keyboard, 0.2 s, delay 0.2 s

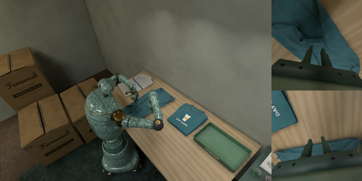R 0 1258 1058, 0 100 0, -84 0 -54, 30. L -183 1323 1275, 7 100 -6, 33 3 94, 28. Base. Camera 1428, -10 67 74, 99 14 0

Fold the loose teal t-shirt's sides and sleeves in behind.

L> d18 r4 w35 i1 q8
